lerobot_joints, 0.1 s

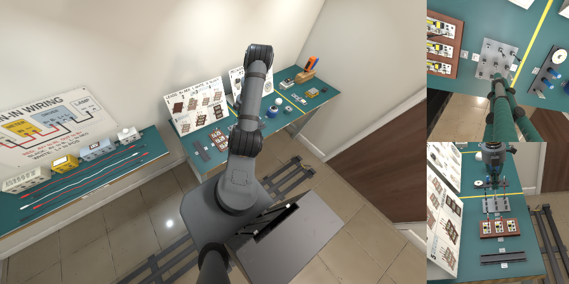R joints 44 -1 50 103 -8 31 -110, 450 -369 118, 0 0 -100, 86 -50 0, 4. Torso joints 873. Camera -2 132 892, 45 -28 -85, -54 -84 0
{"j1.pos": 44.3, "j2.pos": -1.3, "j3.pos": 50.5, "j4.pos": 102.8, "j5.pos": -8.1, "j6.pos": 31.1, "j7.pos": -110.5, "grip.pos": 3, "t1.pos": 873.2}

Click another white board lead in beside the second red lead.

{"j1.pos": 42.5, "j2.pos": -1.8, "j3.pos": 46.5, "j4.pos": 108.8, "j5.pos": -7.7, "j6.pos": 29.1, "j7.pos": -107.4, "grip.pos": 0, "t1.pos": 873.2}
